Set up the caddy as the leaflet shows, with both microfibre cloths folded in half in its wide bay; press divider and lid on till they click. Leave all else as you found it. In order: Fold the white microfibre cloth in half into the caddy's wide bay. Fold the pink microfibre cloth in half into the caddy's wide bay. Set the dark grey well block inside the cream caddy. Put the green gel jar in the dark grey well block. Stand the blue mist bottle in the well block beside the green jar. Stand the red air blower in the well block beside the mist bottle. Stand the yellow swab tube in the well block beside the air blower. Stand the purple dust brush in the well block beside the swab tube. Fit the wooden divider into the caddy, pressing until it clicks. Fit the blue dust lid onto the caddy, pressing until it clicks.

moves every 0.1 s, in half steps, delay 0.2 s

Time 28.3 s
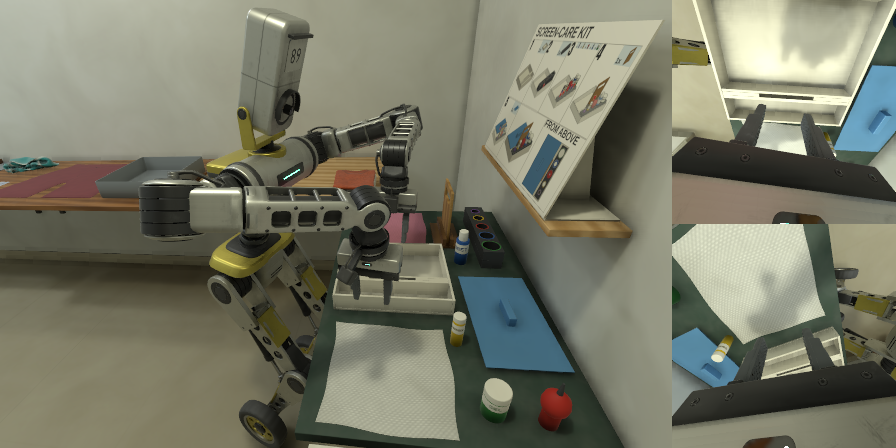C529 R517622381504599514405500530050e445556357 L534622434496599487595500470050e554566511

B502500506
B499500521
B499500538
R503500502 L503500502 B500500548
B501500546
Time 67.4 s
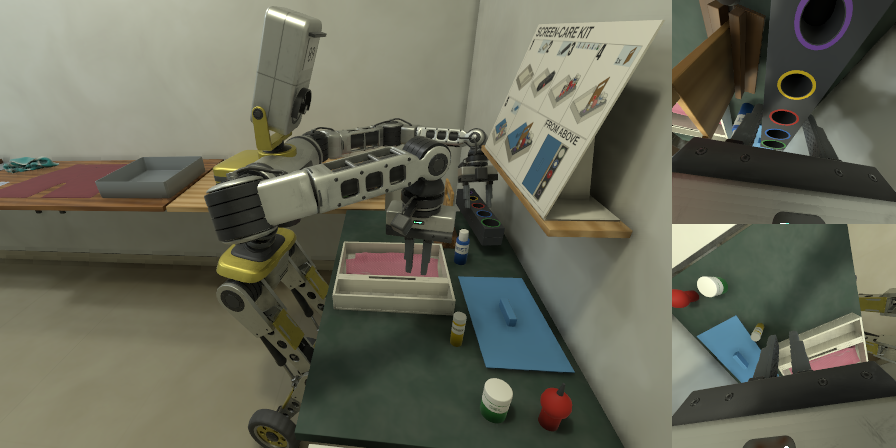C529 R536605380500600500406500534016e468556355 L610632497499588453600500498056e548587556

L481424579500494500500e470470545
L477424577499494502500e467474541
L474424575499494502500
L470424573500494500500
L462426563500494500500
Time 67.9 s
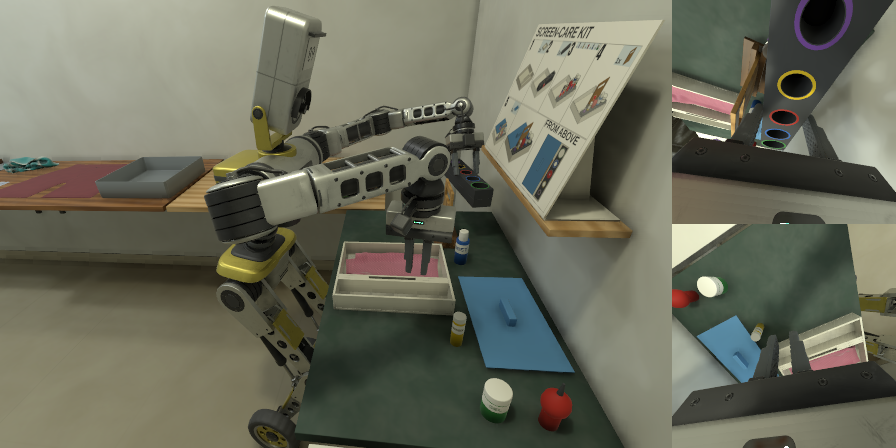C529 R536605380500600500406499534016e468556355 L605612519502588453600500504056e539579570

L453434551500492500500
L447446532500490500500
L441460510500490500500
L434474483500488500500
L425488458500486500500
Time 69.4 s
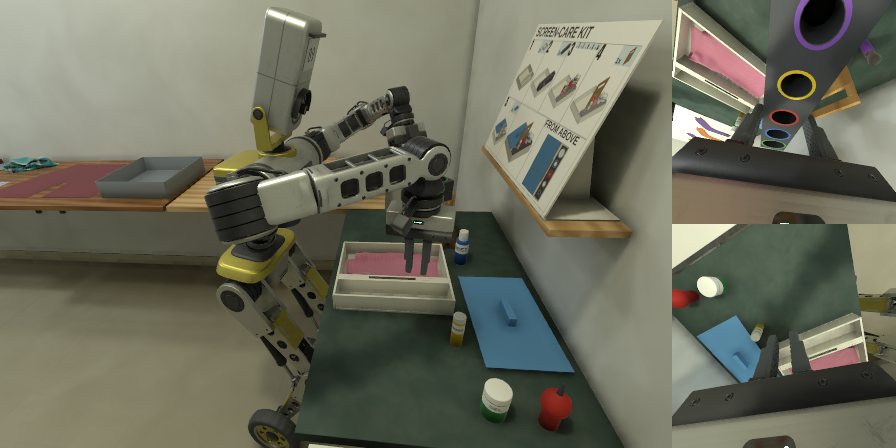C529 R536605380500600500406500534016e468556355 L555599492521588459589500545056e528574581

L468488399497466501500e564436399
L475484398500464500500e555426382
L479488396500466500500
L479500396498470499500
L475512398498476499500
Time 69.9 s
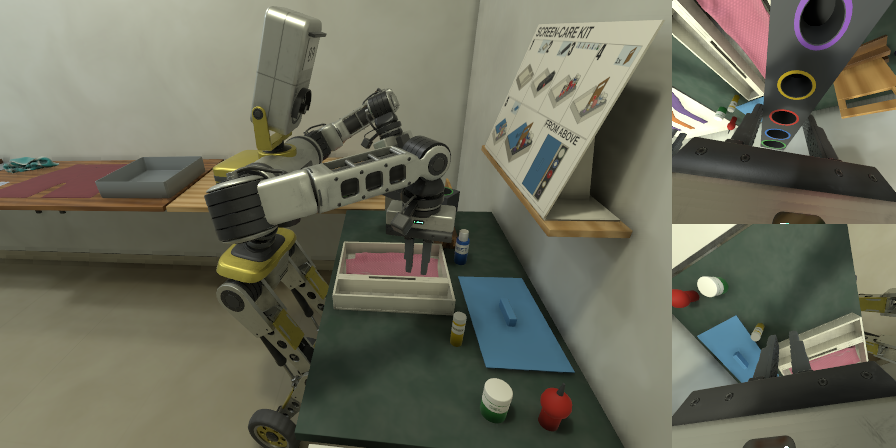C529 R536605380500600500406500534016e468556355 L547597467532588466573499568056e542561559

L471524401499482502500
L470536403499486502500
L468546406498486499500e495492382
L468552411498482499500
L469556416500478500500
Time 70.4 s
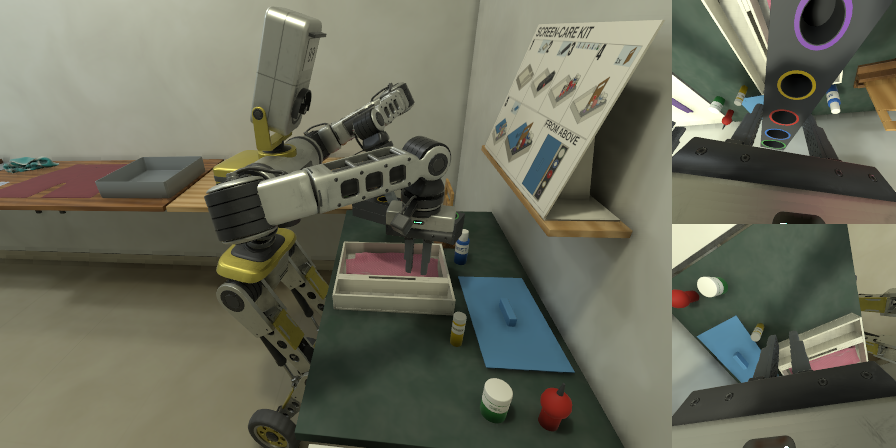C529 R536605380500600500406500534016e468556355 L539605437539588474557499582056e547552517

L472560427499474502500
L477560443497468501500
L483554461498466499500
L491548476500464500500
L495540488500468500500
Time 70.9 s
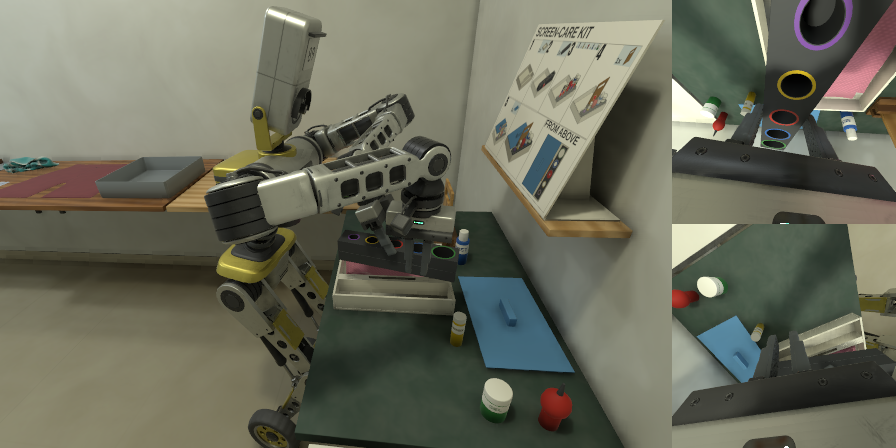C529 R536605380500600500406500534016e468556355 L532620420544588483537500593056e542555494

L498528495500474500500
L498524499500482500500
L499530502
L500526500500498500500
L500512500
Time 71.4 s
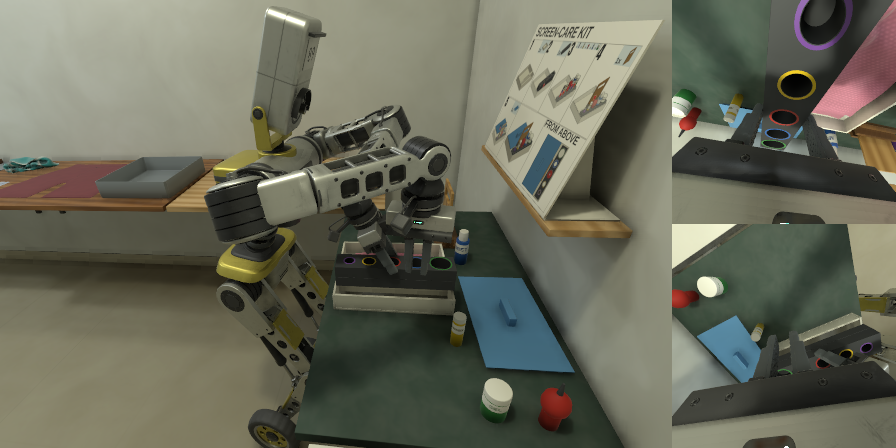C529 R536605380500600500406500534016e468556355 L531630418547588494513499599056e538562482

L500502500
hold
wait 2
L497506501
L496514502497502501500
L496520502
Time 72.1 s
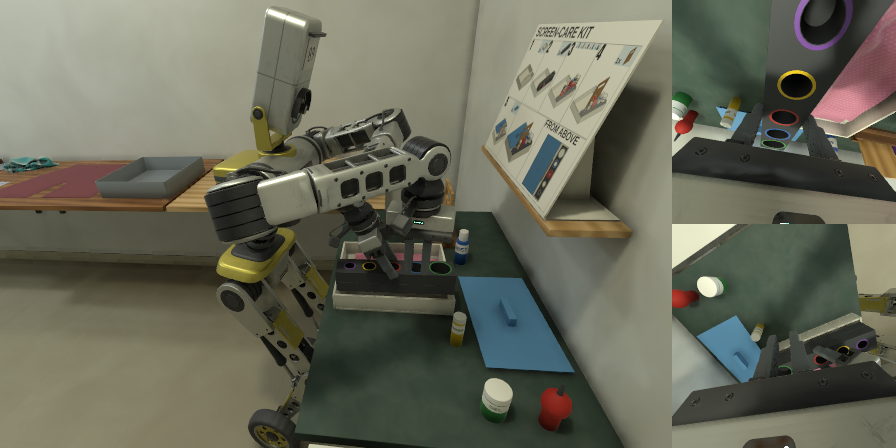C529 R536605380500600500406500534016e468556355 L531632418547588494513500599056e538562482

L499522502500500500500
L497534501
L500544500
L500538500
L498528499
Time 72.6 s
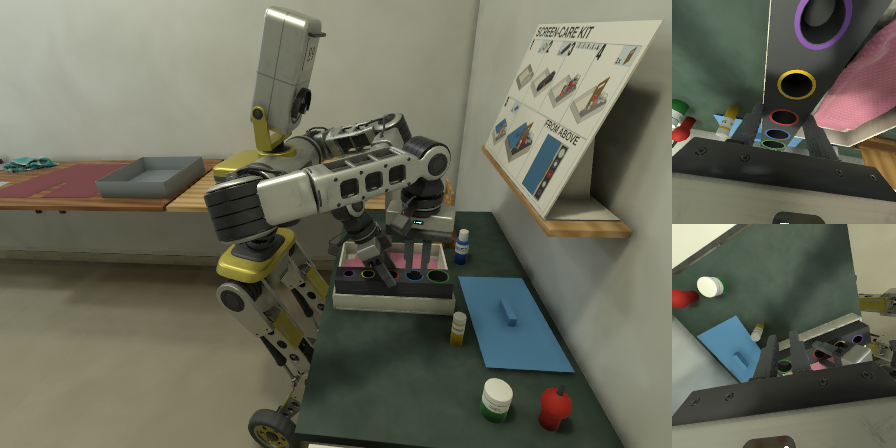C529 R536605380500600500406500534016e468556355 L531641418547588493514500599056e538567480

L498516499
hold
hold
R500500500500500500540 L502500501500500500515
R500500500500500500540
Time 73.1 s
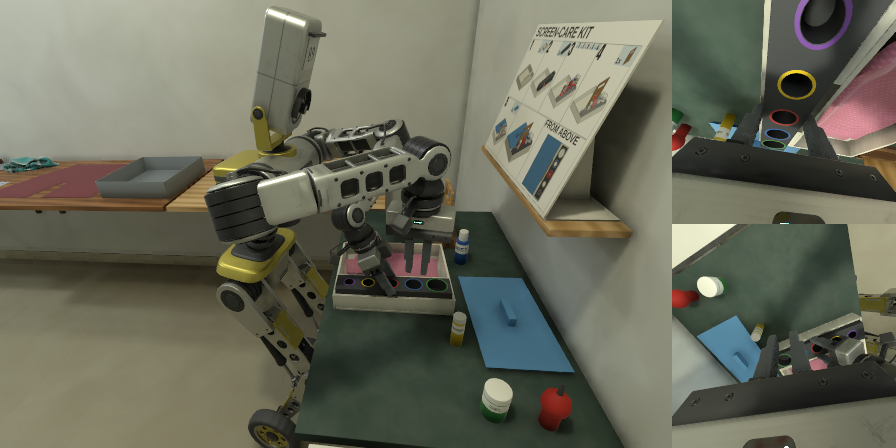C529 R536605380500600500406500534016e468556355 L531645418546588493514500599056e538569480

R500500500500500500534
hold
hold
hold
R501500498 L498498499
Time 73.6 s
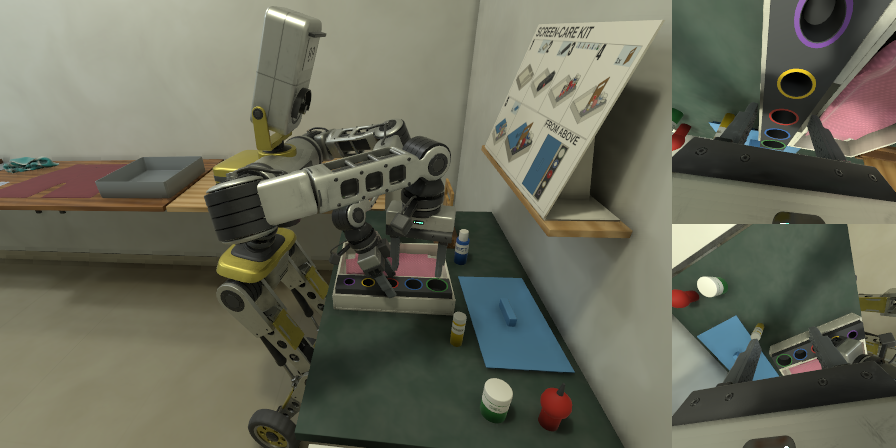C529 R536605380500600500406500534068e468556355 L531645418546588493514500599071e538569480

R506506494497494501500 L500484500
R511514485497488501500 L500472500
R519526474495480502500 L502468501500502500500
R528536463493470501500 L500472504501506503500
R534542457492466502500 L502476522502512508500
R536542456490466501500e524512507 L507480541504518514500
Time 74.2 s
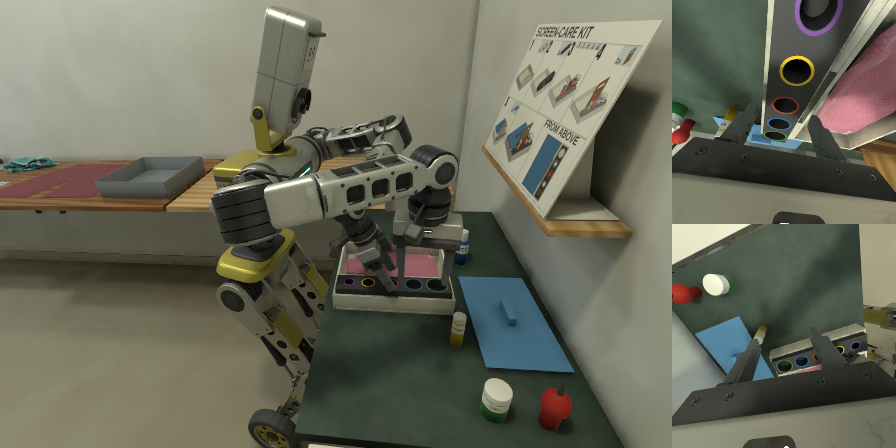C529 R539609376499600497403500522068e470558355 L531639418546588493515500599071e538567481

R536542456489464499500e524512507 L514482565504524518500e541482585
R537542454489464499500 L519482584506526522500
R537544454491466500500 L521482592509528521500
R536544456492466498500 L520486594509528521500
R536542456490464497500 L520488594510528519500
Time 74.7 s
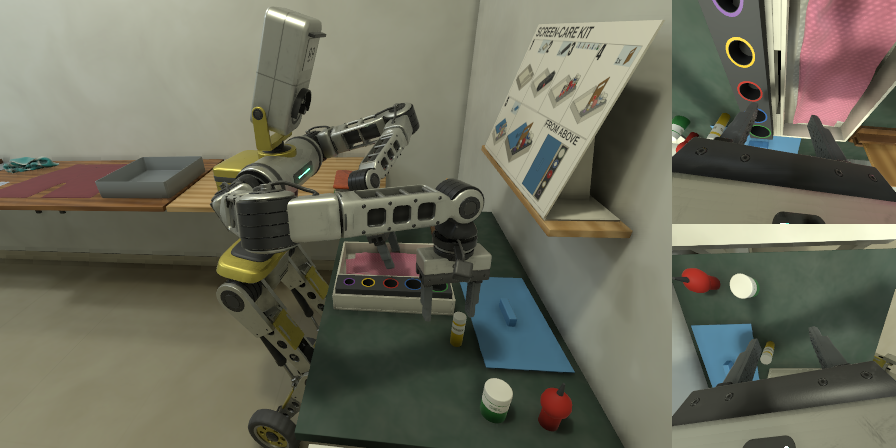C529 R550622362501599488401499486068e478563357 L534633437528595489537500593071e549562506

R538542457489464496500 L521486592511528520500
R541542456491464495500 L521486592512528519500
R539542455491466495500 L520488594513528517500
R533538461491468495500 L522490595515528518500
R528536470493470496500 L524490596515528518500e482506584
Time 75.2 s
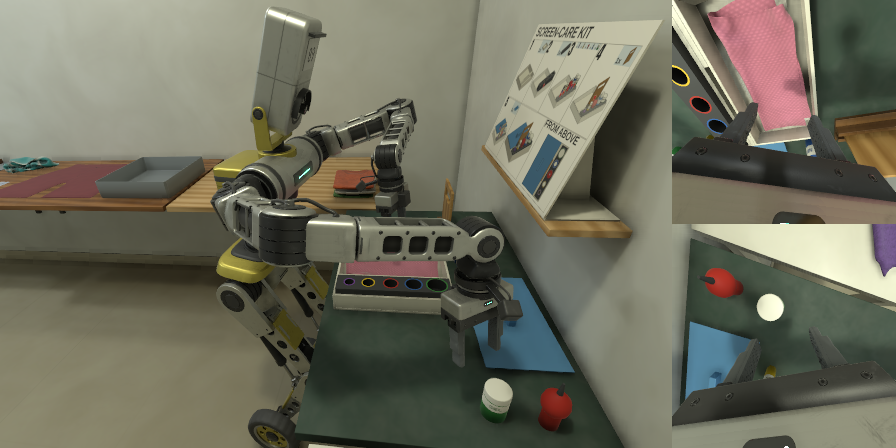C529 R559632351509598482410500457068e482569358 L539630459511599492558500581071e552565530

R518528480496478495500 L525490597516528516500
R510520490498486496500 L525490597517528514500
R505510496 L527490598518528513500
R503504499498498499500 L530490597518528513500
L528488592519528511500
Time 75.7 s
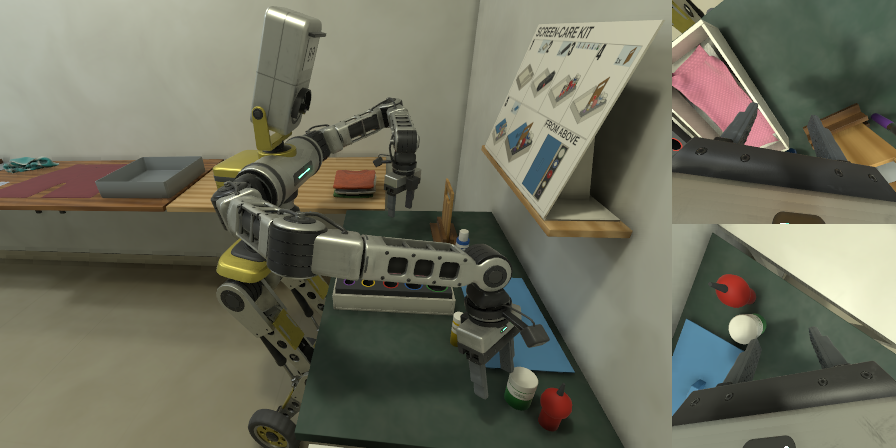C529 R565640345516597480421500439068e485574358 L546627486495600506577500563071e547568553

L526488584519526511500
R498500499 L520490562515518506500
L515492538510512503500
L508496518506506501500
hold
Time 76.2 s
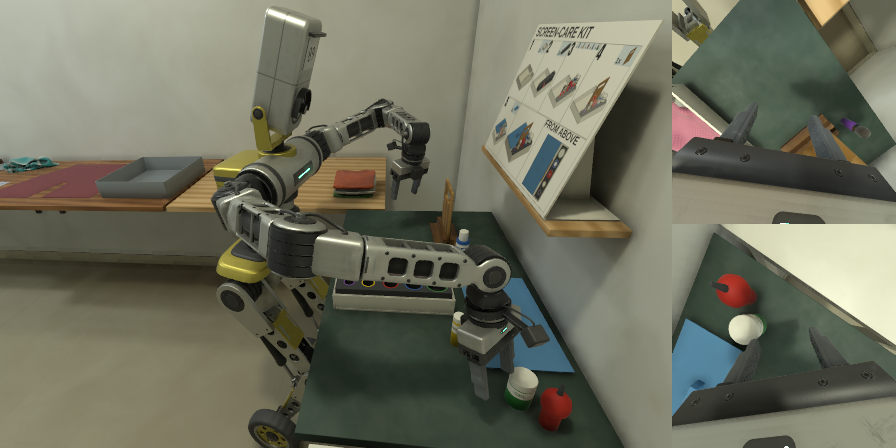C529 R565640345516596479421500439068e485574358 L552624507489597521589500545071e542570565

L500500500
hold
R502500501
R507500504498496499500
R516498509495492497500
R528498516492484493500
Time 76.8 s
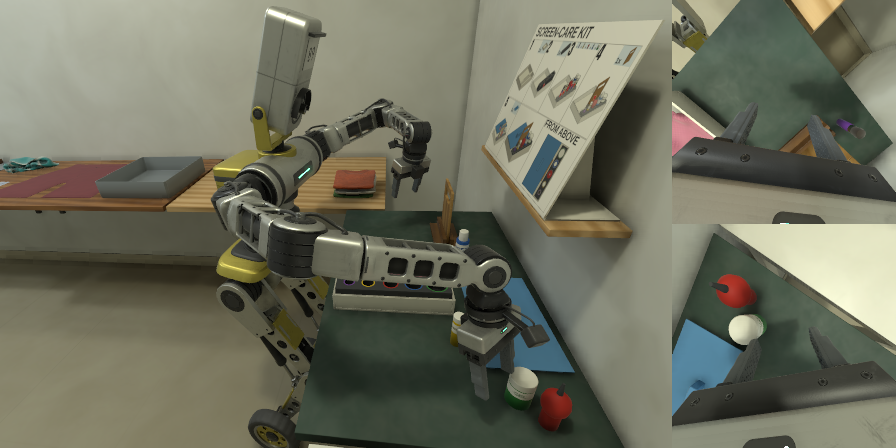C529 R565640346517596479421500438068e485574358 L553624508489597523590500544071e541570565

R538498522490478490500
R542498524488476489500
R539496520490476490500
R529498514493482492500
R518502505495488493500
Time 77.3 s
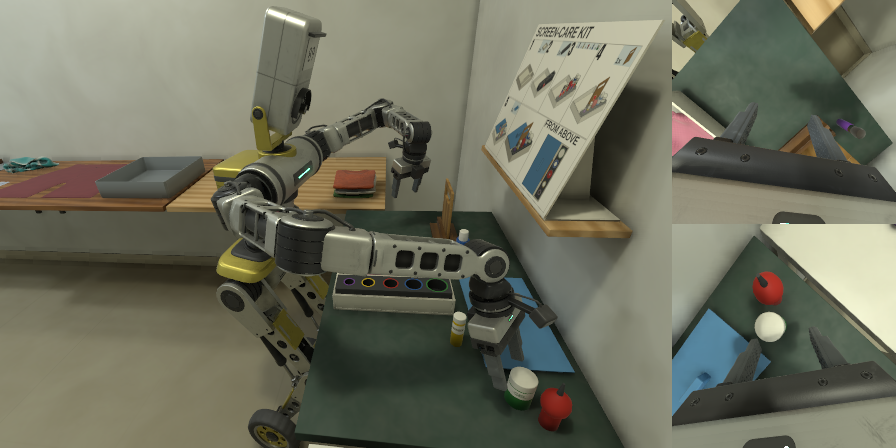C529 R575640351529592475435500424068e488575360 L553624508489597523590500544071e541570565

hold
hold
hold
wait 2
R504508498
R507518495500498500500
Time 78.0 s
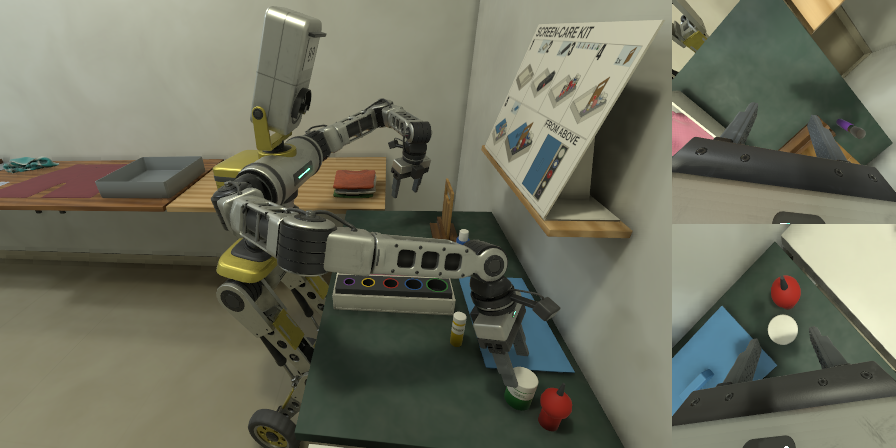C529 R577640351533591474439500421068e488575360 L553624508489597523590500544071e541570565

R511530493
R515538490
R512534491499500497500
R508526493
R505514496
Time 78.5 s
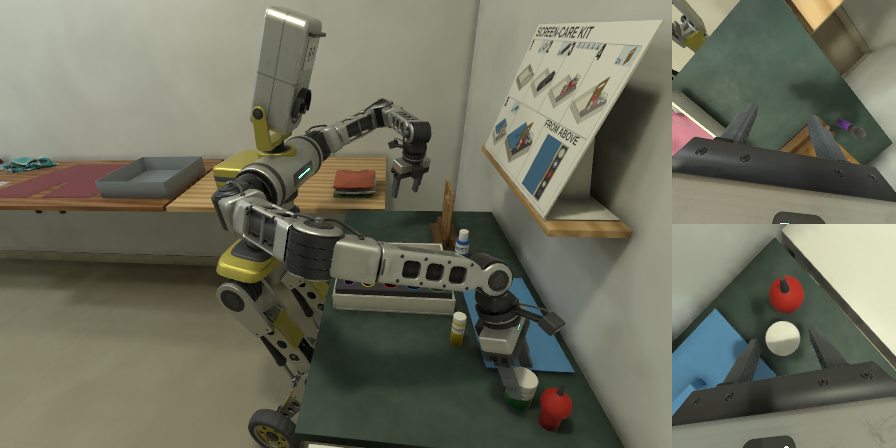C529 R580647350533591475439500421068e491579362 L553624508489597523590499544071e541570565

R504504498
hold
R500500500
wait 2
R500500500500500500460
R500500500500500500460
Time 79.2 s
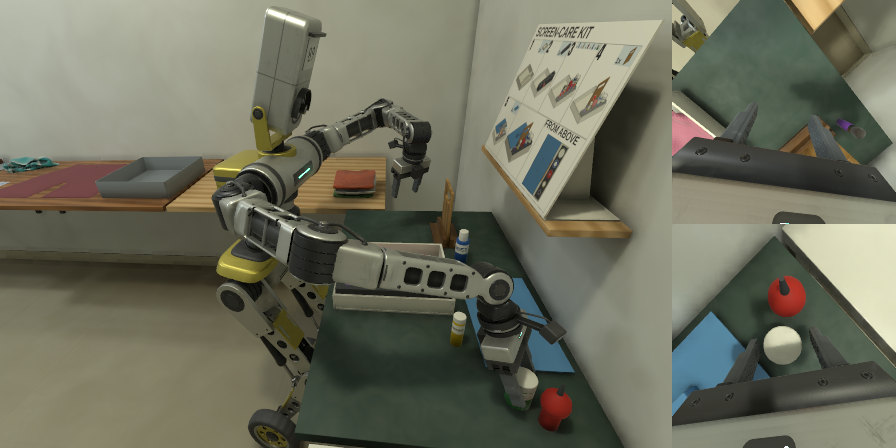C529 R581649349534590474439501421068e492581362 L553624508489597523590500544071e541570565

R500500500500500500460
R500500500499500502490
R500494500500500500490
R500484500500500500490
R501474507
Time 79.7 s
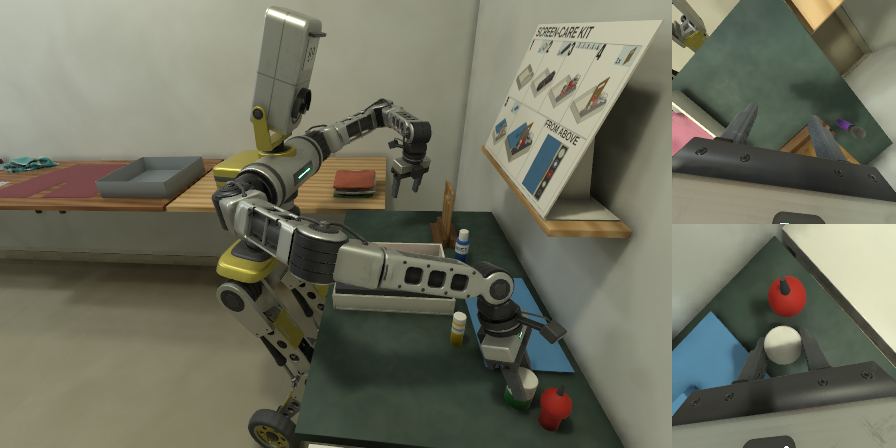C529 R581649349534591474439500420043e492581363 L553624508489597523590500544071e541570565

R501470523e499478502
R498468545500498500500e501472503
R496466571e501466507
R494466588500498500500 Le498494499
R491466596500496500500
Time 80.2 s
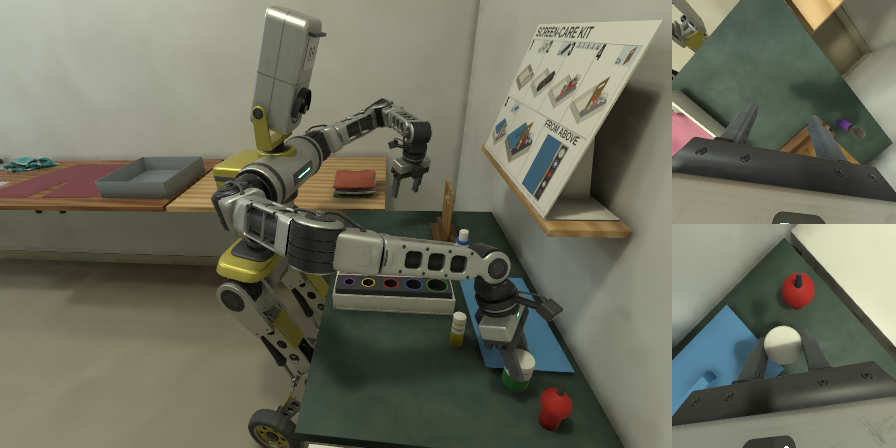C529 R580642356534590474440500420043e492576363 L553624508489597523590500544071e541570565

R488470599502492501500
R483472599502488501500
R477472597500486500500
R471472596500486500500
R461474593501484503500
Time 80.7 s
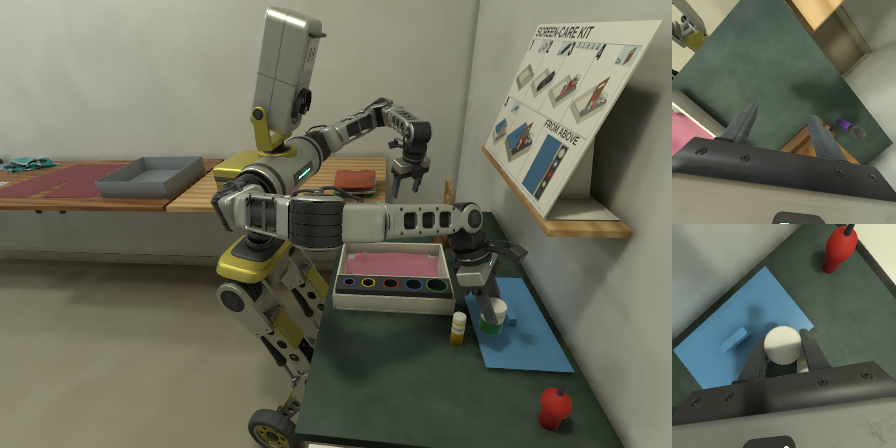C529 R577634382536590477446500416043e493568366 L553624508489597523590500544071e541569565

R453476591501484503500
R448480583500486500500
R447484573500488500500e495472509
R454490557502492501500
R467498539502494501500
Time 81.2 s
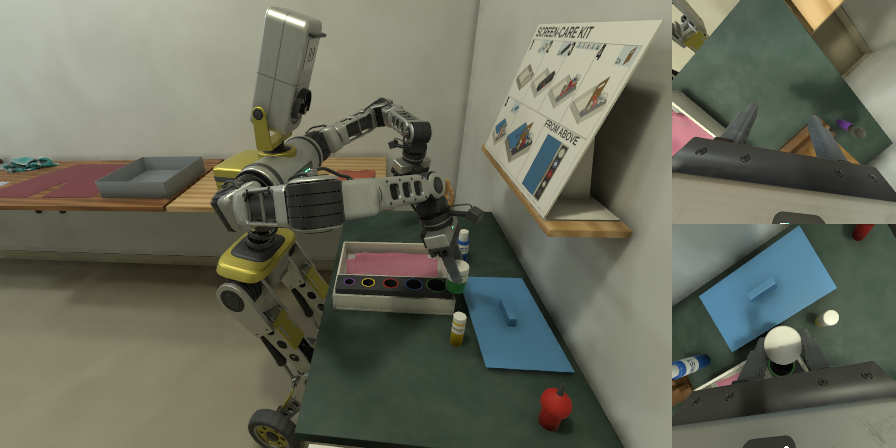C529 R565627406539590482458500409043e493562368 L553624508489597523590500544071e541569565

R480510523
R491524508
R497524501
R500512500
R500504500
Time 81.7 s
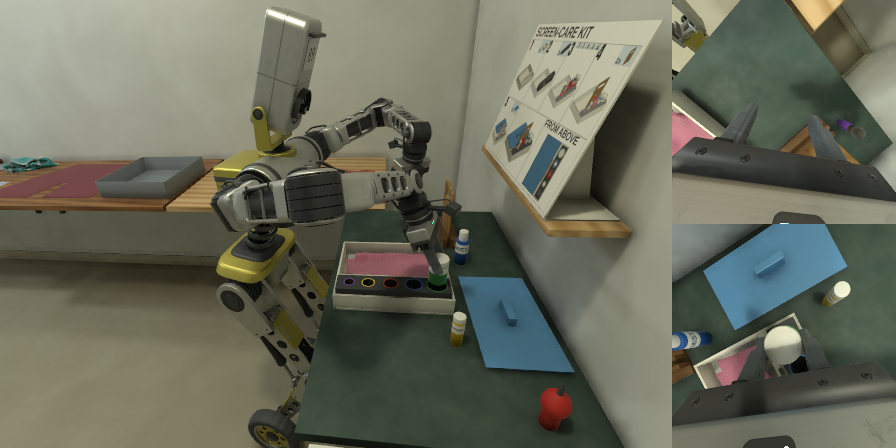C529 R558630414539591484461500408043e493560369 L553624508489597523590500544071e541569565

hold
hold
hold
R502504501
R503510502498498499500
R502518501
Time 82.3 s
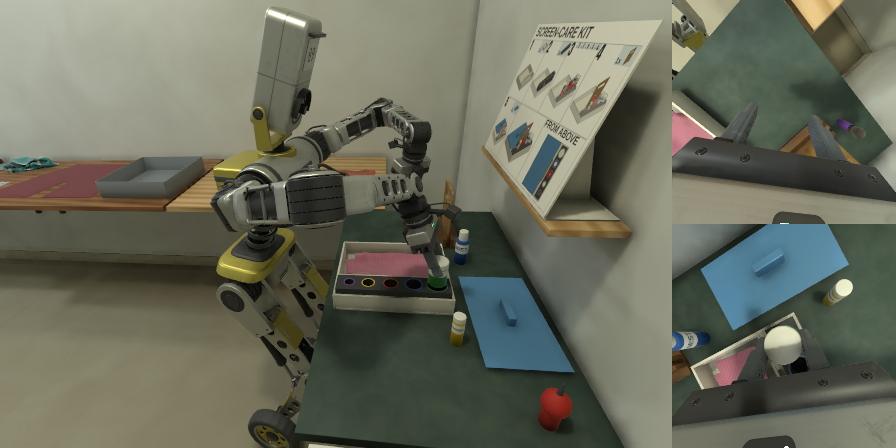C529 R559631414539591484461500408043e493560369 L553624508489597523590500544071e541569565

R500522500
R500526500
R500530500
R500528500
R500522500
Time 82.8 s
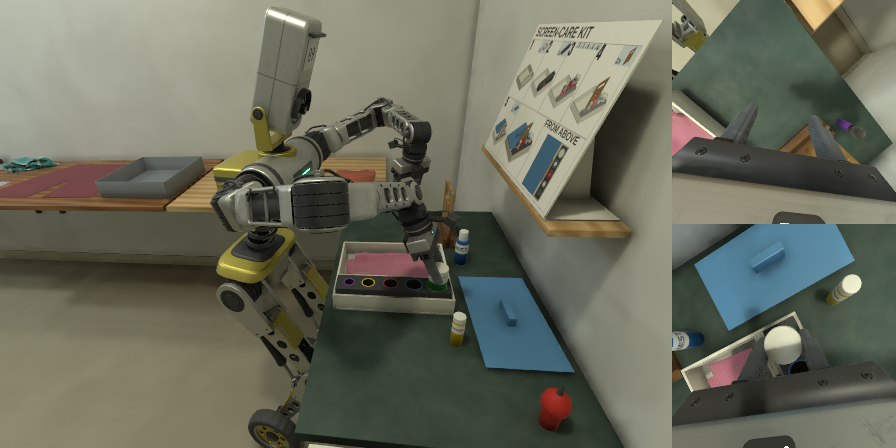C529 R559638414539590484462500408043e495564370 L553624508489597523590500544071e541569565

R500512500
hold
hold
R500502500500500500525 L500500500500500500490
hold
hold
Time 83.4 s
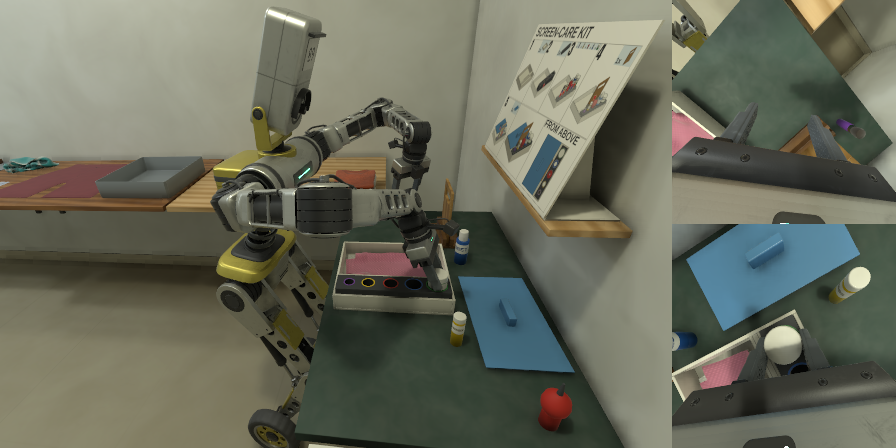C529 R559640414540590483462500407043e496565370 L553624508489597523590499544071e541569565

hold
R500490500 L502500497500504500500
R500474500 L507502488500508500500
R500458500 L510502474500518500500
R500450500 L513502461500528500500
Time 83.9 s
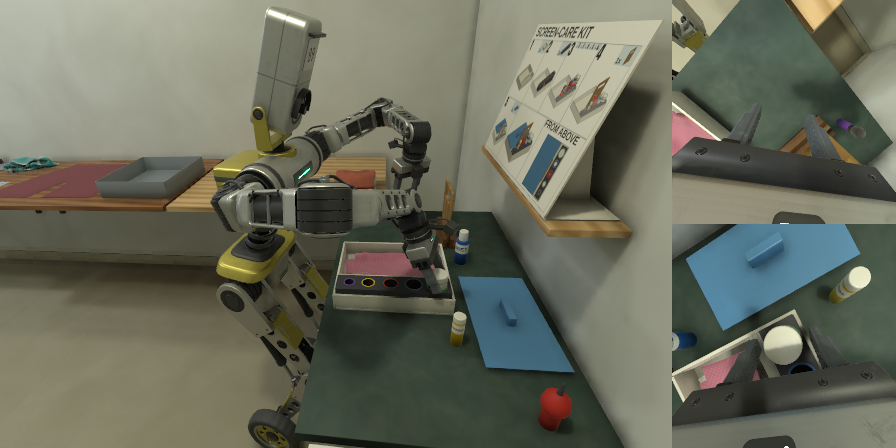C529 R559640414540590483462500407068e496565370 L553624508490597523590499543061e541569565

R495454488501502503500 L516502452500534500500
R485472471503506506500 L517502445500536500500
R471488447506510513500e460494468 L517502441500538500500
R455494421510514519500e445502455 L520502440500538500500
R445494407510516522500e433508448 L524502442500538500500
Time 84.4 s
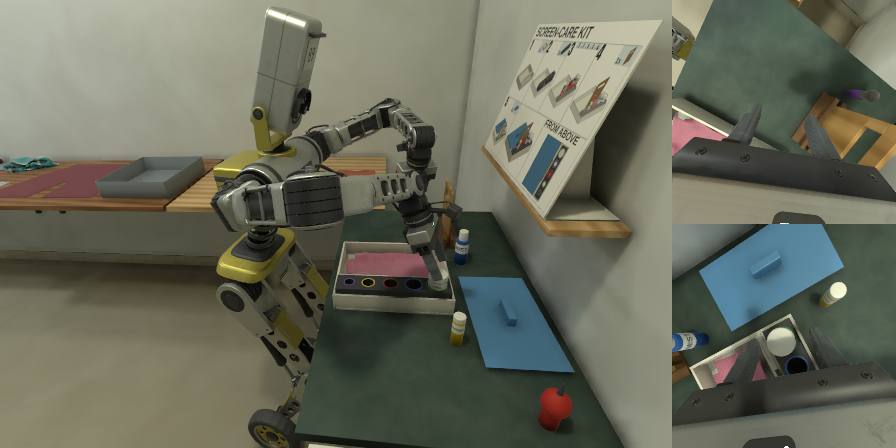C529 R557629411537591484460500408068e491560367 L557624497496597526598500518061e547568554

R442494403512516523500e429512451 L526504441500538500500
R445494402513516521500e430516458 L530506443500538500500
R445494402511516520500e433518464 L532506444498538499500
R444494404511516520500e441520471 L533506445498538499500
R447492408512516519500e445520476 L535506446500538500500
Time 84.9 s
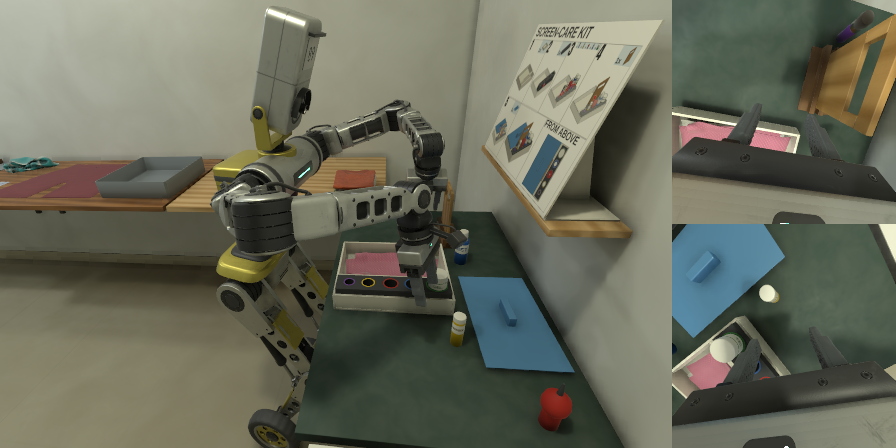C529 R544627387517598490448501415068e473563355 L563625481504596526598500482061e552568538

R458492421512514516500e456512484 L539506448500538500500
R470492444509510512500 L542506450500538500500
R483492470505506507500 L545506454498538499500
R493496489 L550506457498538499500
L546508464500536500500
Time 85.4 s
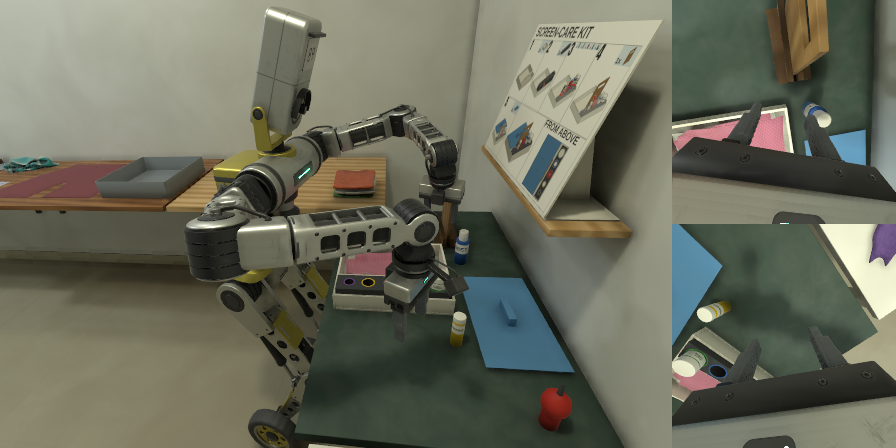C529 R531625365502600500437501422068e460567349 L573627467513597523586501448061e554569525

L536510472501534498500
L526508483499528497500
R500500500 L514506492498520499500
L506504497500510500500
L503502499500504500500
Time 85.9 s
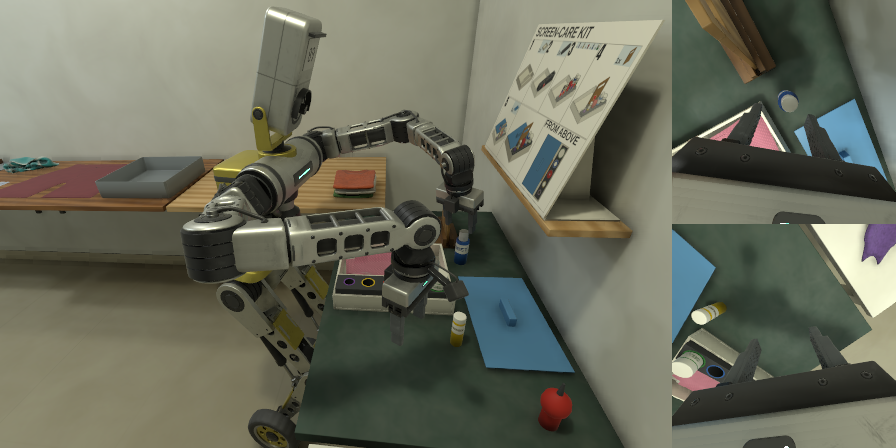C529 R530625363500600501436501423068e459567349 L584629458520596517565500424061e554571518

hold
hold
hold
hold
L501514503
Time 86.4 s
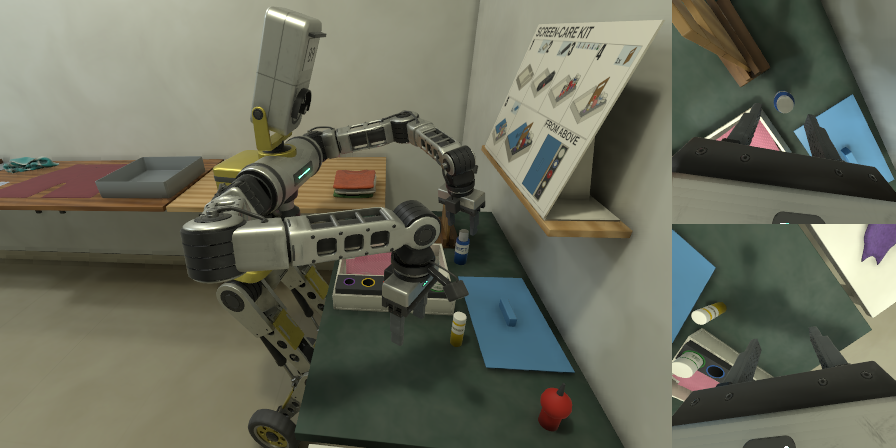C529 R530625363500600501436501423068e459567349 L585630457521597516561500421061e554572518

L504530505
L509548508
L513558510
L511552509
L508536507
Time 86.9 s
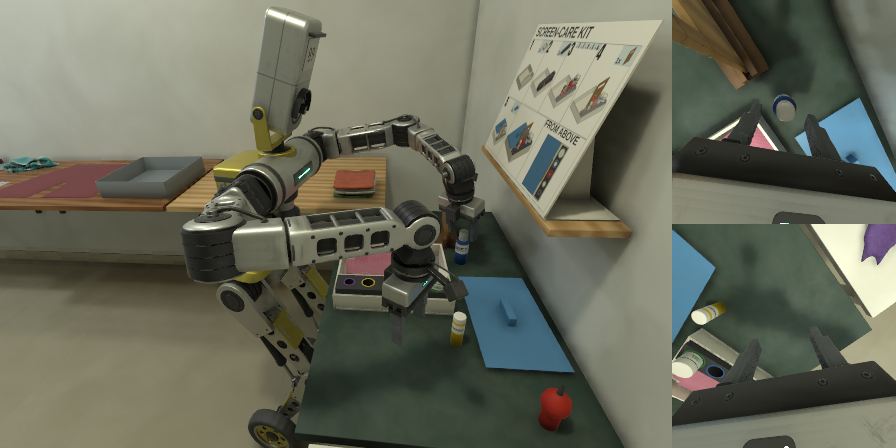C529 R530625363500600501436501423068e459567349 L587639459520597516561500421061e555577519

L505520503
hold
hold
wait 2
L500500500500502500460
L500500500500502500460
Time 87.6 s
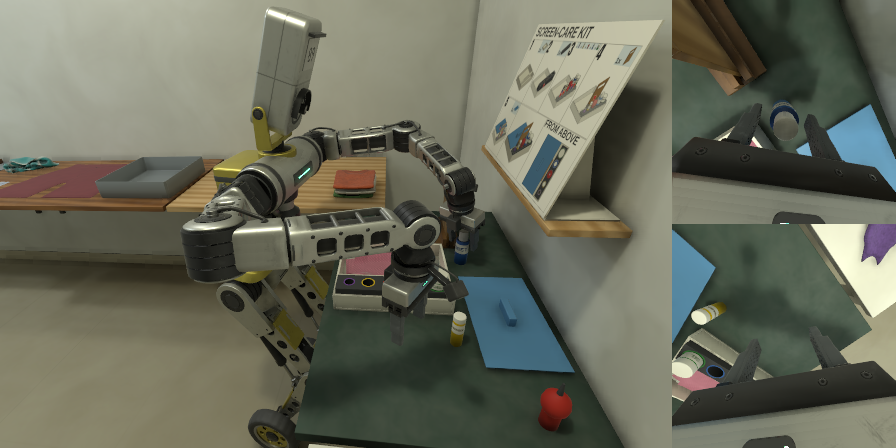C529 R530625363500600501436501423068e459567349 L588644460521597516561500421061e555579519

L500500500500500500460
L499500502500498500490
L500492500500500500490
L500476500500502500490
L494456494500504500500
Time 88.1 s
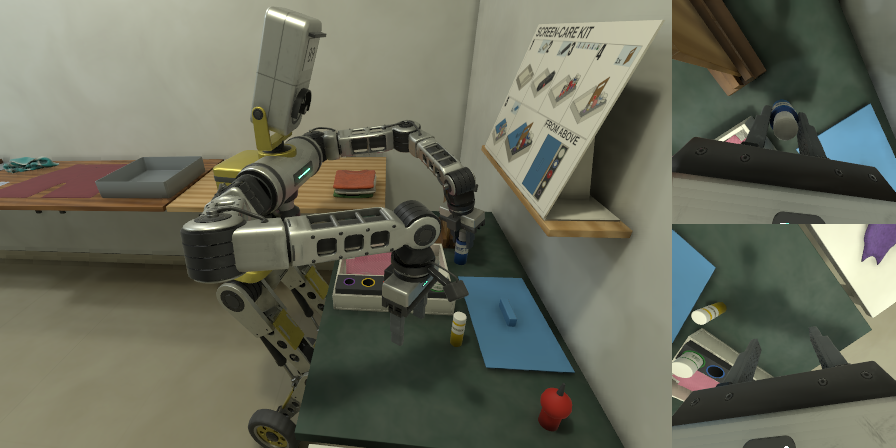C529 R530625363500600501436501423068e459567349 L588644460521597516561500421035e555579519

L482442483500508500500
L467438465500514500500
L452438447500520500500
L437442437500522500500e488462461
L428450432500522500500
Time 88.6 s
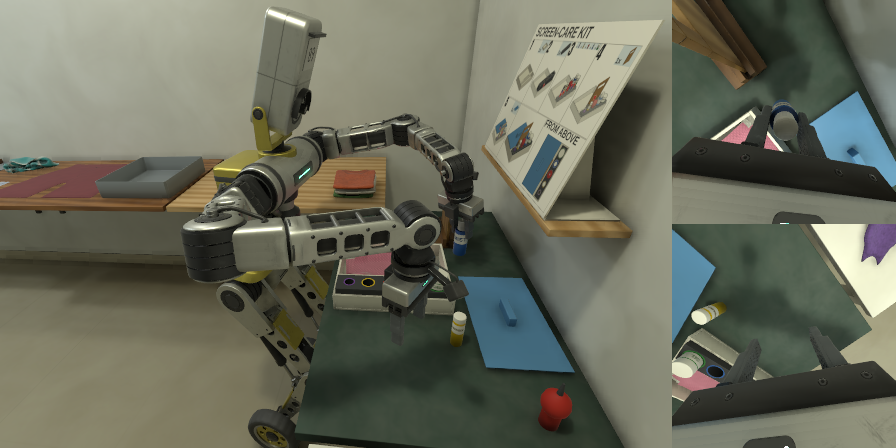C529 R530625363500600501436501423068e459567349 L584632456522597514556500417035e554573518

L427456431500522500500
L427462431500522500500
L424466432500522500500
R500500500 L421470428500522500500
L426482428500522500500
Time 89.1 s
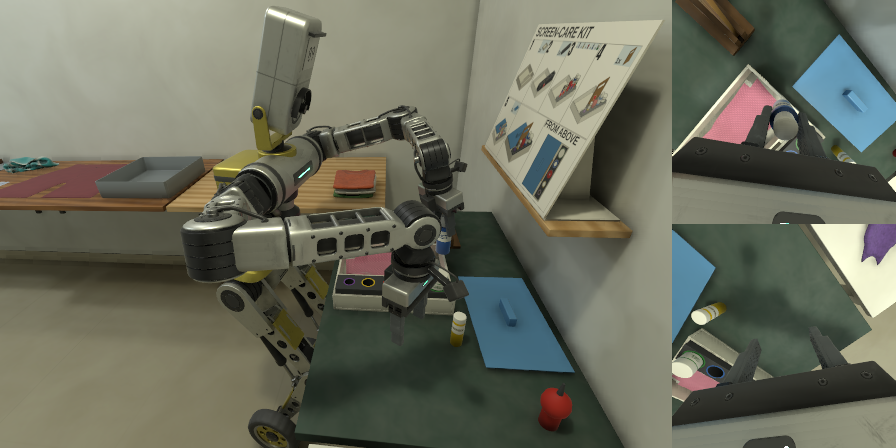C529 R530625363500600501436501423068e459567349 L565619438524596510537500407035e550565505

L434498430499522502500
L447516443499520502500
L465530460498516499500
L482538478498510499500
L493540492
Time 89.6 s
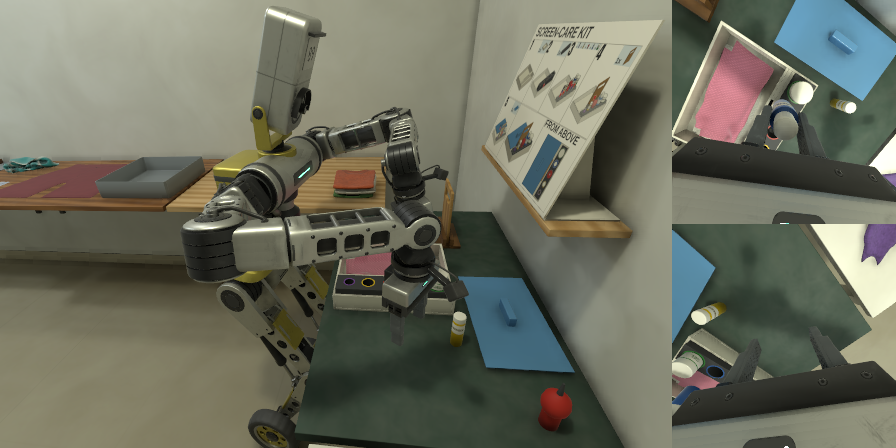C529 R530625363500600501436501423068e459567349 L547617420525597505517500402035e543564488

L501530498500502500500
L500516500
hold
hold
hold
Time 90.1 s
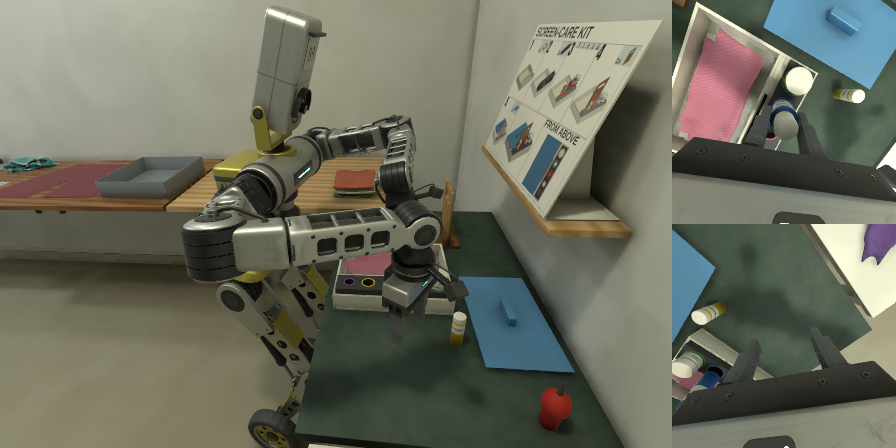C529 R530625363500600501436501423068e459567349 L544625417526596503512500401035e542568486

hold
L501504498
L502512497
L501518498
L500522500
L500526500
L500532500
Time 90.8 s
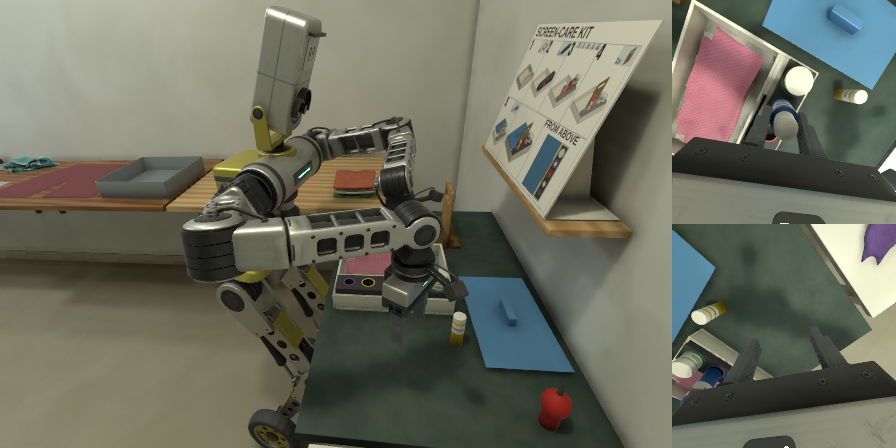C529 R530625363500600501436501423068e459567349 L545627416526596503513500401035e542569486

L498530499
L498524499
L500512500
hold
L500500500
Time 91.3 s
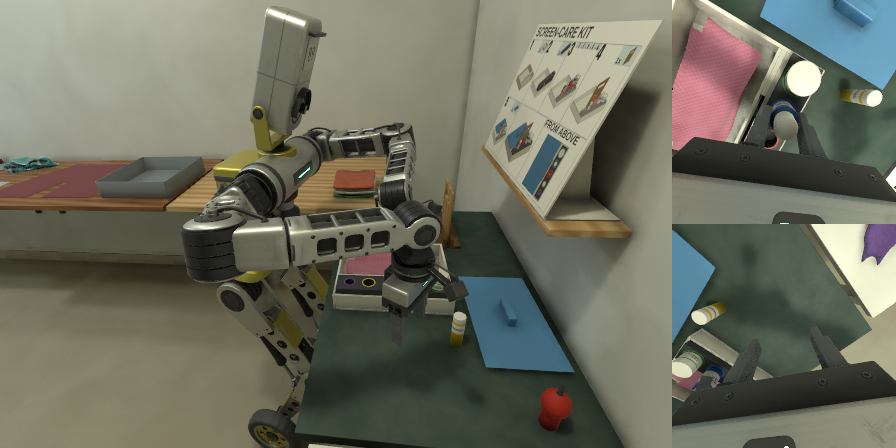C529 R530625363500600501436501423068e459567349 L544635416526596503512500401035e543573485

hold
L500500500500498500516
hold
hold
hold
R503500499 L500498500
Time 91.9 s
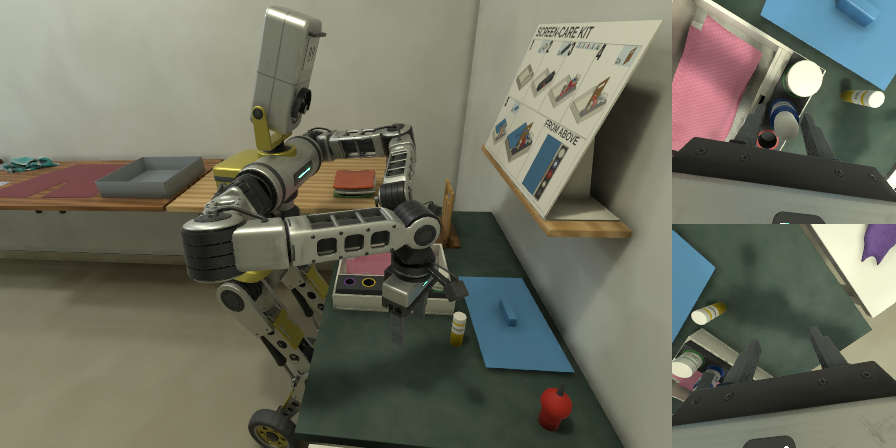C529 R530625363500600501436501423068e459567349 L544635416526596503513500401051e543573485

R516502493495500497500 L500486500
R535504487492498491500 L500470500
R561506477487498483500 L502452501
R585506468481498477500 L500442500
R599506464478498474500 L502444501
R602506461477498471500 L502454504501502503500
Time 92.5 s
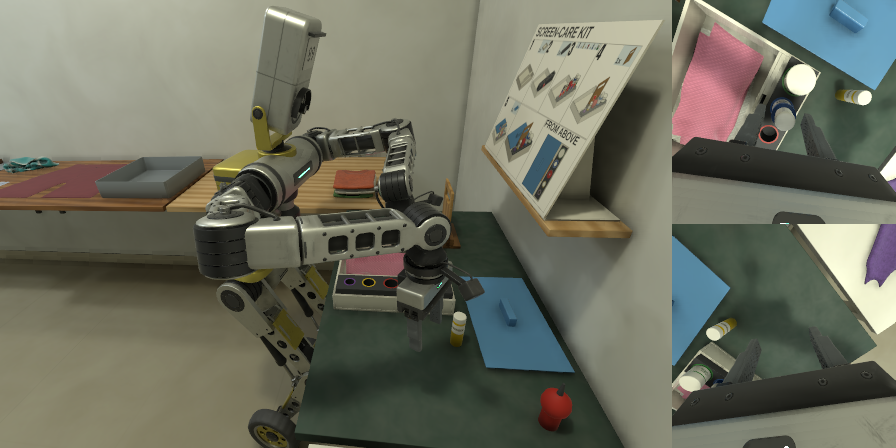C529 R540626359509599493437500422068e463567350 L545627416526596503513500401051e543570485

R602504461477498471500e546500519 L509470524
R601502463476498470500e547500522 L520482546500502504500
R598502466477498471500 L531486571499502506500
R587506469480498475500 L538488586499502506500
R562508476486498480500 L539490593500504509500
